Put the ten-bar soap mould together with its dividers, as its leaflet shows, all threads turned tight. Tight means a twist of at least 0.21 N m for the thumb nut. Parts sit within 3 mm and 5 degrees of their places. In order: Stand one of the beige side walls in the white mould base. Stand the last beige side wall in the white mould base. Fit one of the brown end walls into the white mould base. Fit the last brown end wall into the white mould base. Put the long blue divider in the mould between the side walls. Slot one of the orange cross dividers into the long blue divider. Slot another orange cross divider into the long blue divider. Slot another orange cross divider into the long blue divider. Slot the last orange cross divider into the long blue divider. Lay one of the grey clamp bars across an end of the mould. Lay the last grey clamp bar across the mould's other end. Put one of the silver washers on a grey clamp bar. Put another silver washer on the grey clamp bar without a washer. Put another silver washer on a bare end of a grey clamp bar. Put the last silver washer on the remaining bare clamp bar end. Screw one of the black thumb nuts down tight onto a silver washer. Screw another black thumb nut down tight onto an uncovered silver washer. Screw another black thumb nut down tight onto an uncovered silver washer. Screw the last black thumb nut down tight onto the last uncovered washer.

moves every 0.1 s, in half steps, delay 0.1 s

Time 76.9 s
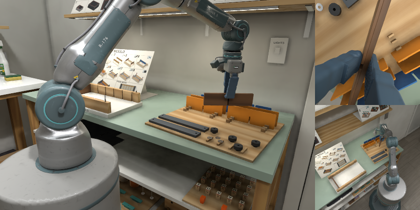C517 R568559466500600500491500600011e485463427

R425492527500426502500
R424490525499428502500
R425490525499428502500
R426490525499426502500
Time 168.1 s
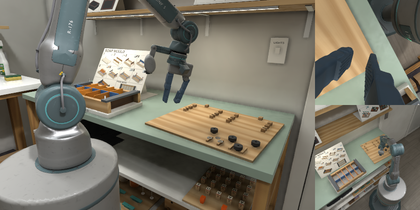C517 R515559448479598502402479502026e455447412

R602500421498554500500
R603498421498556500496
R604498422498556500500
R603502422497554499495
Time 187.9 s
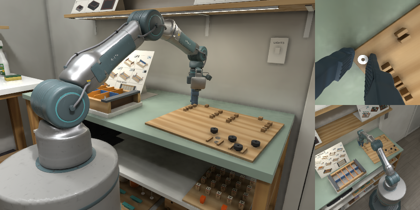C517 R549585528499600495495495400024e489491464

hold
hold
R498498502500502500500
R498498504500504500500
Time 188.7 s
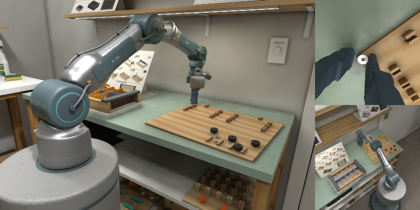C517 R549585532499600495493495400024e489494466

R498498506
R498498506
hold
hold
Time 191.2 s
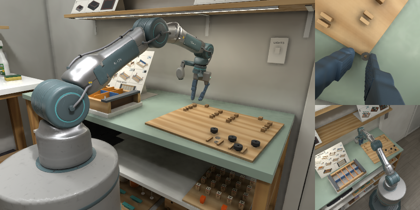C517 R550581535488599506412487547024e493496464

R499496506504612502500
R499496507504612501497
R502496505504612500500
R503498505505612497500
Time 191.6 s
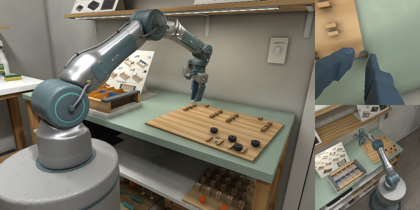C517 R550581537496599516482484597021e489488461

R502498502504612496500
R502498502504612498500
R503496503503612497500
R502498503503610496500
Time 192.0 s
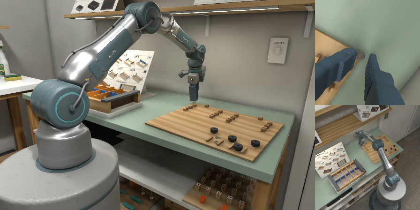C517 R551581538509598517548481586021e486484461

R501498502503602495500
R501498498502592494500
R499496497500568496500
R498496499499544497500
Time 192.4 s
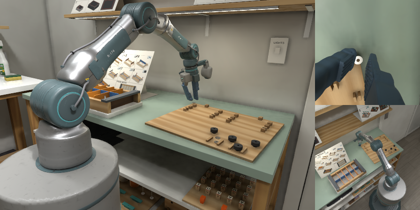C517 R552581538520598508592478533021e483485464

R499496498500520498500
hold
hold
R498496500
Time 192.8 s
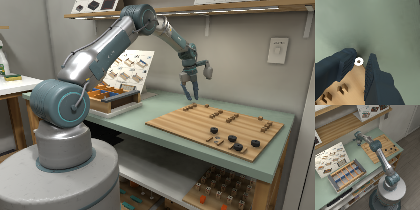C517 R552581538523597504596477514021e482486465

R498500502
R497512504
R497526506498500500500
R498526502
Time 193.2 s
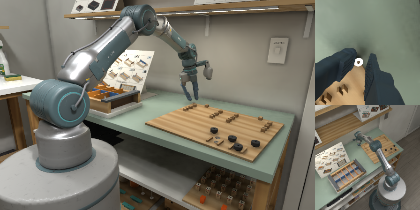C517 R552583539523597504596477514021e483487466

R498518498
R497504493
R497500492
R497500493
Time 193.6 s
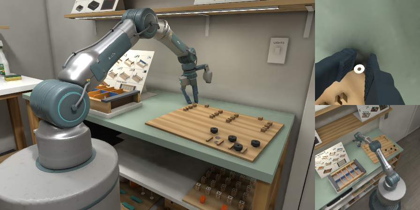C517 R552587539523597503596477514021e483488467

hold
R496500497
hold
R498498500500500500493
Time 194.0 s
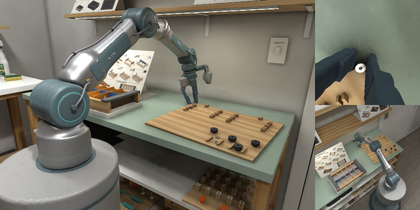C517 R552587538523597503596477514020e483488466

hold
hold
hold
hold
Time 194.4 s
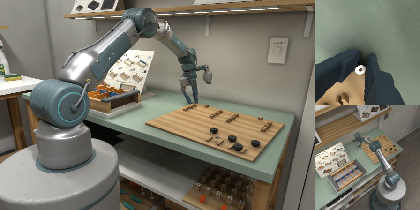C517 R552587538522597503596477514016e483488467

hold
R498490498
R498480498
R498472498
R496474497
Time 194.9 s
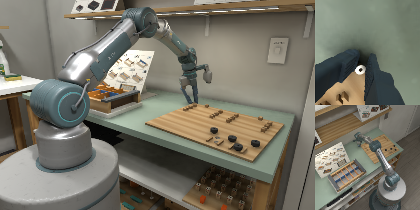C517 R552585538523597503596477514016e483487466

R496482499
hold
R498496500
hold
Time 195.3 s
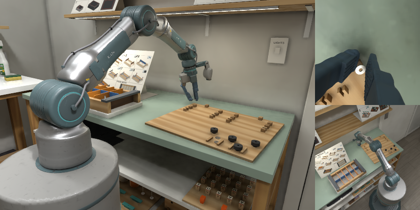C517 R552582538523597503596477514016e482486466

hold
hold
R496490497
R492480497
R470466496502496500500
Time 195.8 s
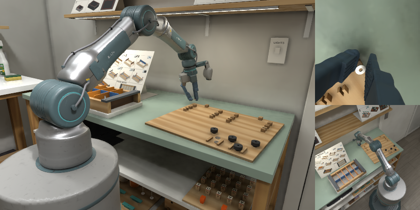C517 R552581538523597503596477514016e482486465

R440456495502490500500
R410450494500484500500
R390452493500480500500
R380456489500478500500
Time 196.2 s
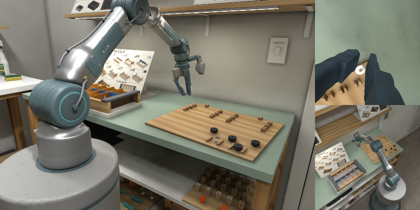C517 R536573537522597506594477523016e472474460

R377456488500476500500
R378454490499476502500
R379456491499476502500
R379458492499478502500
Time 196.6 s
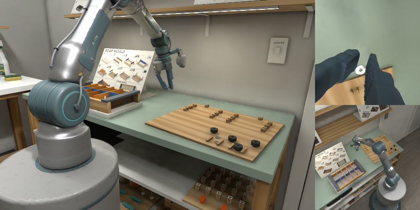C517 R512564535522597510589476539016e458461452

R378464491499478502500
R376474491499476502500
R374488490499476502500
R385500491499478502500
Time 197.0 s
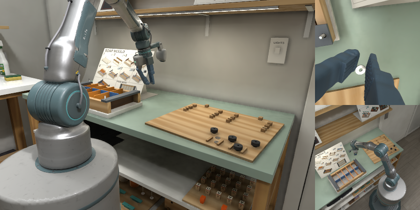C517 R490559533520597513583476551016e449456446

R403508492499482502500
R440518495499488502500
R474524498
R497518498
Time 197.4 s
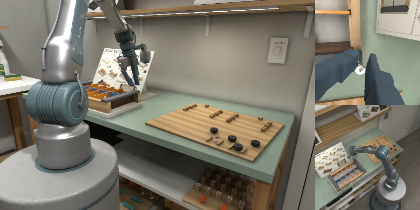C517 R473562532519597514577476560016e441453442

hold
R500498497
hold
hold
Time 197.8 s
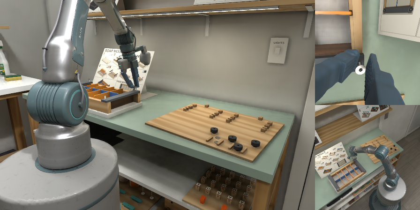C517 R473564532518597514577477560016e441453443

hold
R501498498
R504498498
hold
hold
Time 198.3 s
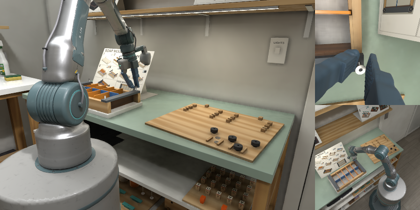C517 R474564532518597514577477560016e442453443

hold
R500500497
R500504497
R500506497
R501506498
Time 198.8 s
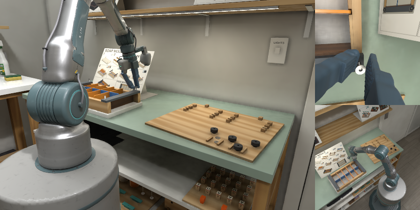C517 R474565532518597514577477560016e442454444

R501508498
R500510497
hold
hold
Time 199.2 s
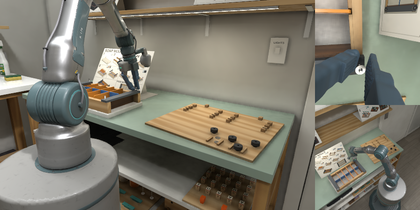C517 R474567532518597514577477560016e442454444

hold
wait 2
R501498498500500500505
hold
hold
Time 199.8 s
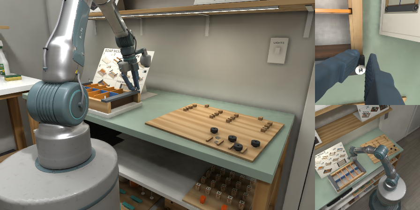C517 R474567532518597514577477560021e442454445

hold
R500486497
R501464498
R511452489500494500500
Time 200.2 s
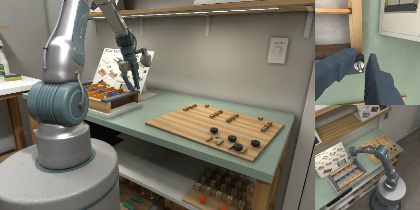C517 R474564532518597514577477560021e442453443

R526454470499482502500
R548470443498470503503
R564486423496458505500
R575498409494452506504
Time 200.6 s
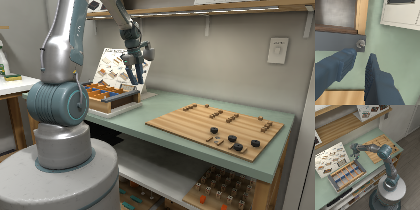C517 R481558525515598515567479571021e443451437

R579500405493448504500
R578500404494448502500
R577500406494448501500
R577500406492448502503
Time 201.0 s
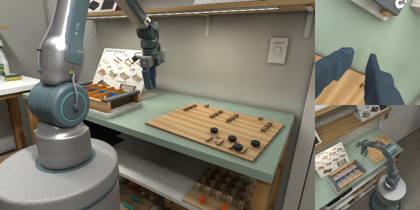C517 R499558504505599516534483593025e448448425

R578500405492448501500
R578502403492448500500
R579500404492448499500
R579500404490446497503
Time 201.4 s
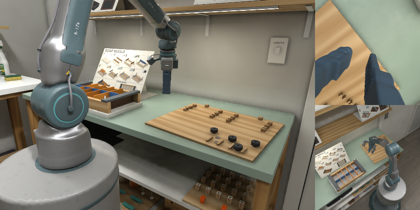C517 R515559484500599512498488599028e454448421

R580500403490446496500
R579500404490448497500
R580502404493448496500
R579502405493448496503
